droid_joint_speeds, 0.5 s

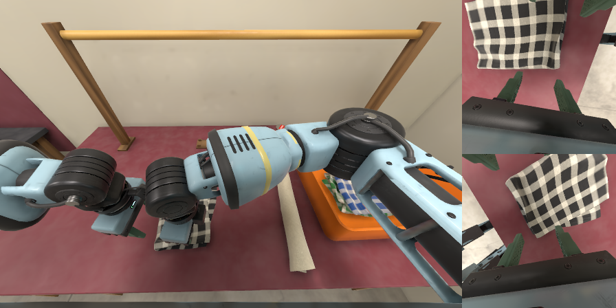R joints 118 -3 -95 106 83 -83 24, 347 106 904, 9 6 -99, 99 -10 9, 59. L joints 116 61 -95 139 -98 83 162, 360 223 906, 8 -5 -100, -99 10 -8, 60. Torso joints 406. Base. Head 0 45. Camera 195 0 1314, 71 0 -70, 0 -100 0

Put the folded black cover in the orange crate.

[-0.14, 0.05, -0.23, 0.07, -0.20, 0.18, -0.11, 0.46, -0.29, -0.15, -0.17, 0.06, -0.43, -0.10, 0.32, 0.46, -0.001, 0.000, 0.000, 0.000, 0.00, 0.00]
